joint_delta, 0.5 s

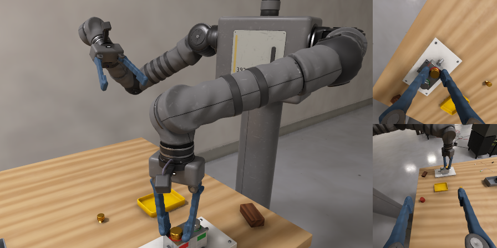R joints 16 54 15 118 -108 114 -75, 427 -290 298, 22 78 -58, 97 -26 1, 124. L joints 90 10 -109 56 -105 88 -149, 658 75 73, 0 0 -100, 22 -98 0, 33. Camera 1063 367 466, -79 -53 -32, -56 83 2

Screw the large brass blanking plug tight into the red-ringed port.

L564581534655476488636540
